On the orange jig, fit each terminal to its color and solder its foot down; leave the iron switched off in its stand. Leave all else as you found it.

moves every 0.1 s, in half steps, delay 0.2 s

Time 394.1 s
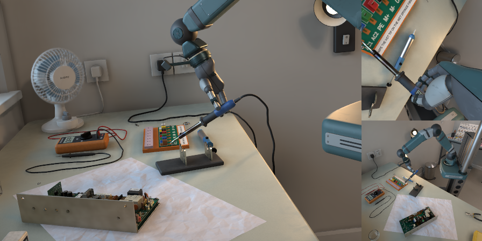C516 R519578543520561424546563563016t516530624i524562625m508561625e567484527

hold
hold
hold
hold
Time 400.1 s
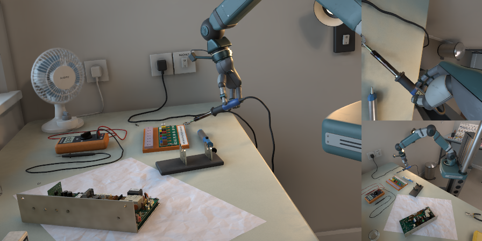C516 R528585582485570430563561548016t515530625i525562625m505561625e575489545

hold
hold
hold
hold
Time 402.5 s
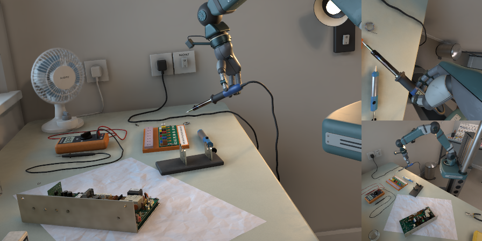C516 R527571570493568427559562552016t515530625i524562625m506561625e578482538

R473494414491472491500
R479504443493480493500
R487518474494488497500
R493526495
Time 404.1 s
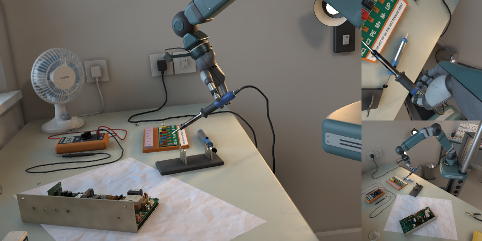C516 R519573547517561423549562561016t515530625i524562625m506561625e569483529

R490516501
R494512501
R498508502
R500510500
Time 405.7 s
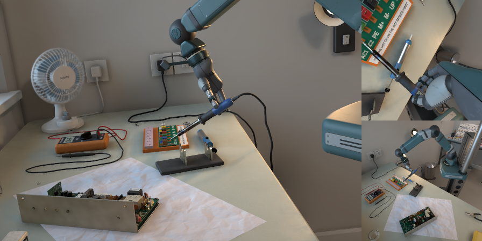C516 R517578547518561423549562561016t515530625i524562625m506561625e566486530

hold
hold
hold
hold
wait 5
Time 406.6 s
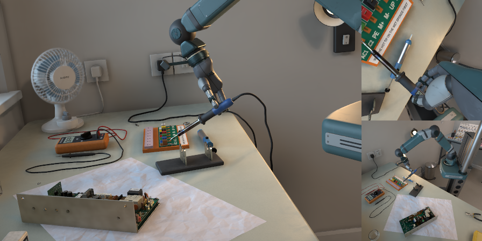C516 R517578547518561423549562561016t515530625i524562625m506561625e566486530

Rm499485492
hold
hold
hold
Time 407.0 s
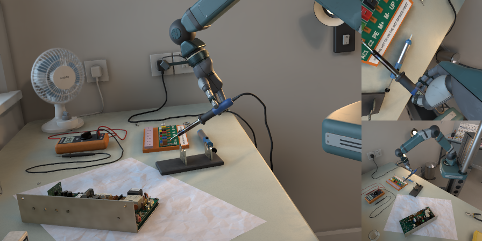C516 R517578547518561423549562561016t515530625i524562625m506561625e566486530

hold
hold
hold
hold
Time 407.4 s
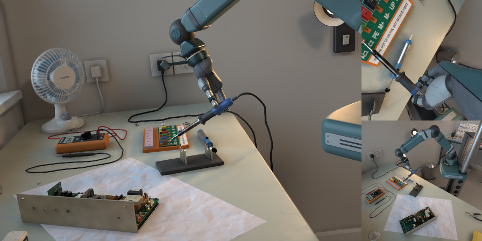C516 R517578547518561423549562561016t515530625i524562625m505561625e566486530

hold
hold
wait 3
R504486499
R510470499500502500500
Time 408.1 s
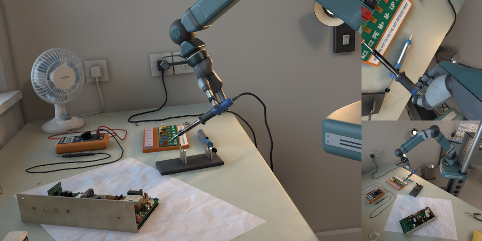C516 R517578547518561423549562561016t515530625i524562625m505561625e566486530

R517458508502504500500
R521456523502510502500
R525474554505518505500
R530496583507526507500
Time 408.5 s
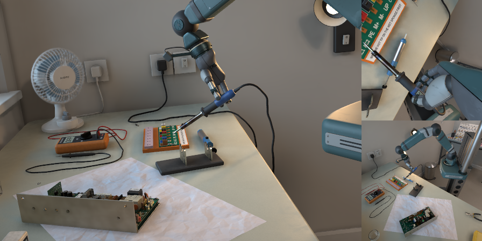C516 R520571549516561423550562560016t515530625i524562625m505561625e569483529

R531510601509530507500
R531516605511532508500
R525520590511528508500
R514522564507520505500
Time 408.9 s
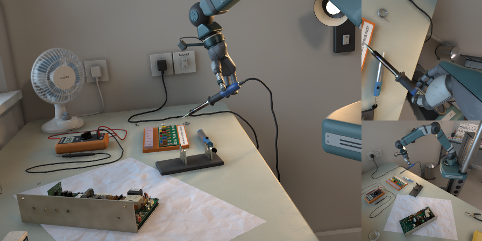C516 R526571568497566425559562552016t515530625i524562625m505561625e575482535

R502528534
R492530513502502500500
R492518503
hold
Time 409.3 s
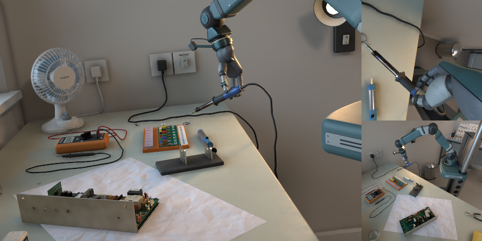C516 R529575580486569429563561548016t515530625i524562625m505561625e577485543

R500500498
hold
Rt501527490i498487495m501486493
hold
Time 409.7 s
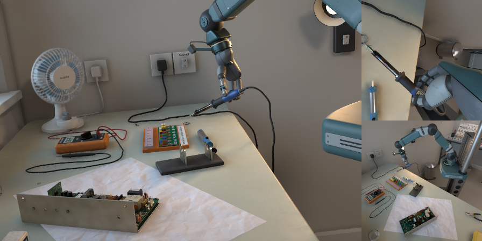C516 R528578581486569429563561548016t515530625i524562625m505561625e577486543

hold
hold
hold
R500512502504500503500
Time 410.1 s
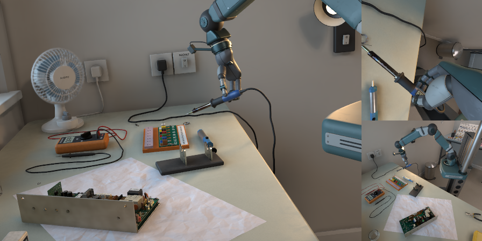C516 R528578581486569429563561548016t515530625i524561625m508561625e577486543

R497526504505500505500
R499526504
R500522502
R500514500502502500500
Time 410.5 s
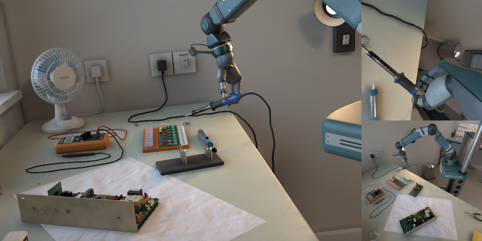C516 R528581581485571431562562549016t514530625i524561625m508561625e577486544

R500508500t503527490i498488496
R500506500
R500506500
hold
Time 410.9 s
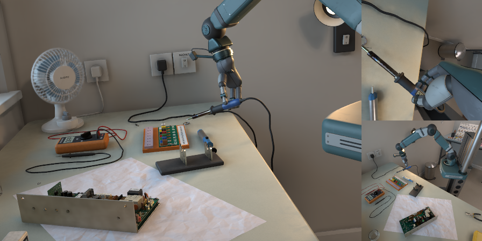C516 R528584581484571431562561549016t514530625i524561625m508561625e576487544

hold
hold
hold
R503500504495500495500
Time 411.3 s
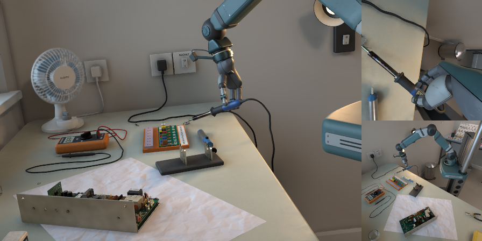C516 R528585581484571431562561549016t515530625i524561625m508561625e576487544

R505500507491502493500
R503502506
R502500502498500498500
hold
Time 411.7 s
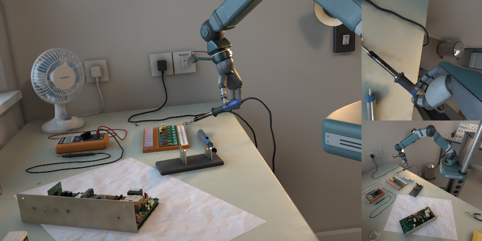C516 R528585582486569429564561546016t515530625i524561625m508561625e575490546

Rt504527490
hold
hold
hold
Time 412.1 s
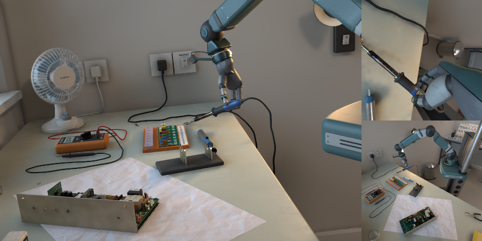C516 R528585582486569429565561546016t515530625i524561625m508561625e575490547

hold
hold
hold
hold
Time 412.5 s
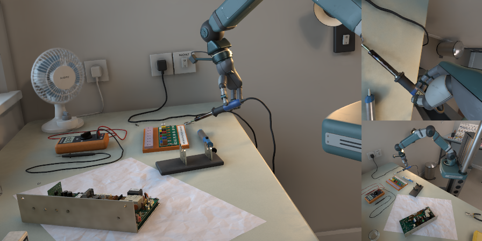C516 R528585582486569429564561546016t515530625i524561625m508561625e575490547

hold
hold
hold
hold
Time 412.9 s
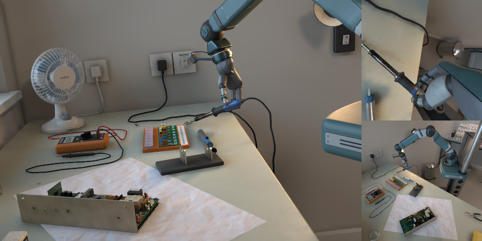C516 R528585582486569429564561546016t515530625i524561625m508561625e575490547

hold
hold
hold
hold
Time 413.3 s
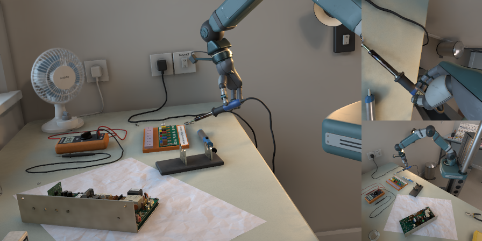C516 R528585582486569429564561546016t515530625i524561625m508561625e575490547

hold
hold
R504478497
R507456491
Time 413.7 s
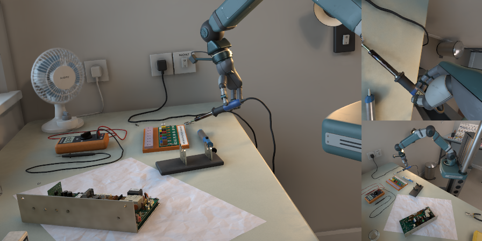C516 R528585582486569429564561546016t515530625i524561625m508561625e575490547

R504440472496494497500
R495436449495486495500
R473450416489476492500
R458468392485466490500
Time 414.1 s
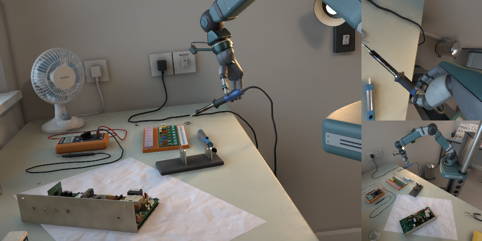C516 R529576578489568427564561547016t516530625i524561625m508561625e577486543

R457484400485466490500
R466494423489472491500
R477512459493484495500
R485528488496492497500
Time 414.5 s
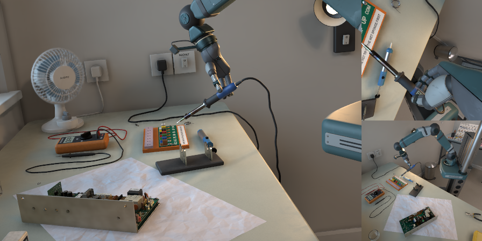C516 R522569556511561421556561556016t516530625i524561625m508561625e572484534

R494522501
hold
hold
Rt504527490i498489496m497485493
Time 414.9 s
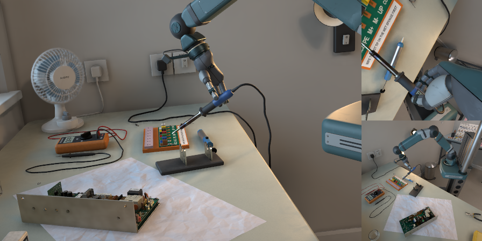C516 R519573552517559421554562557016t516530625i524561625m508561625e567487533

hold
hold
hold
Rt502527490m501487494
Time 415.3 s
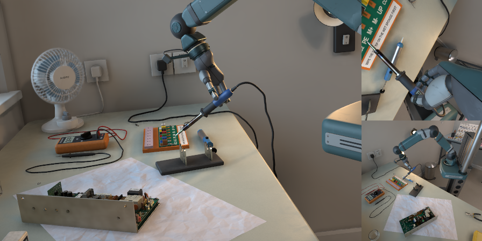C516 R519573553517559421554562557016t517530625i523562625m505560624e567487533

hold
hold
R493506493507498511500
R485512488514496520500
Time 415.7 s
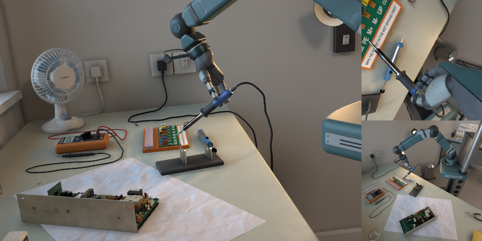C516 R519573553517559421554562557016t518529625i523562625m507560625e567487533

R489512489510496515500t500527490
R493510493
R496510497
R500508500
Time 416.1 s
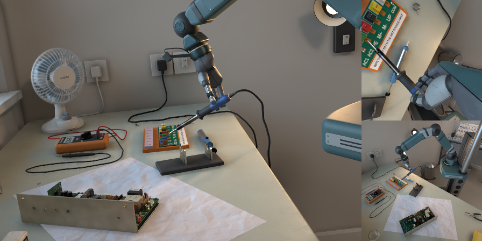C516 R516576551512565425546563562016t517529625i523562625m507560625e569484530

R502506500
R502506500
hold
hold
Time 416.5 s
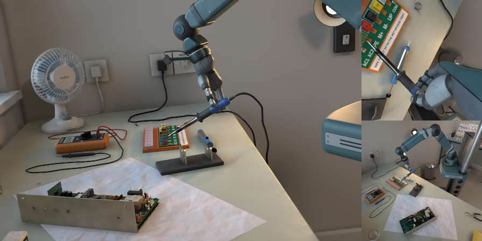C516 R516577551512565425546563562016t517530625i523562625m507560625e569484530

R500498500
hold
hold
Rt499527490m498486493
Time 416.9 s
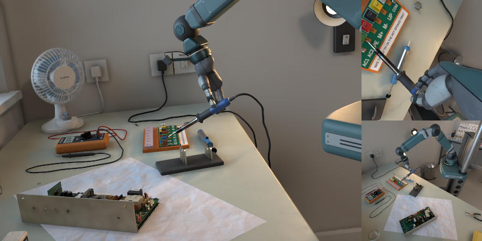C516 R516578551512565425546563562016t517530625i523562625m507560625e568484530

hold
hold
hold
R502502500
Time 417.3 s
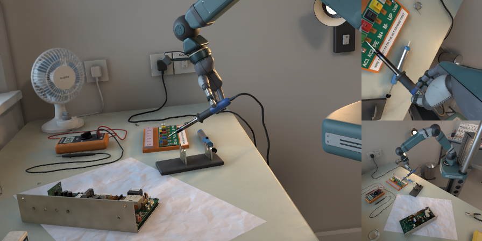C516 R516578551512565425546563562016t516530625i523562625m505560625e568484530

hold
R502502498
R502500498
hold
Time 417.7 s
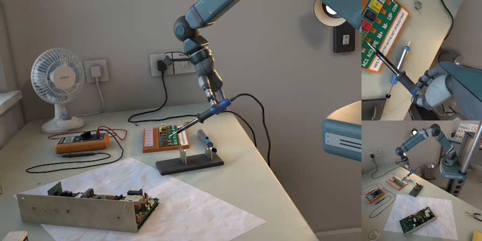C516 R517578551512565425546563562016t516530625i523562625m505560625e568484530

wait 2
R502502500
hold
R502502500
hold
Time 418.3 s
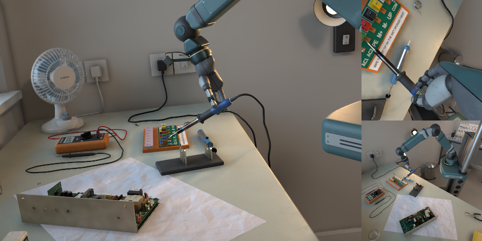C516 R517578550512565425546563562016t516530625i523562625m505560625e569484530

hold
Rt499527490
hold
hold
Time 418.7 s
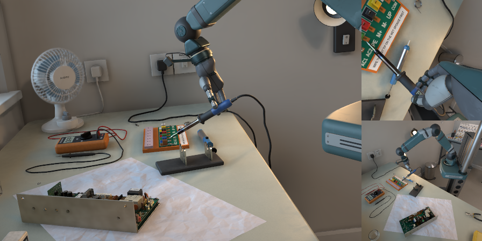C516 R517579550512565425546563562016t516530625i523562625m505560625e569484530

hold
hold
hold
R499498508497502494500
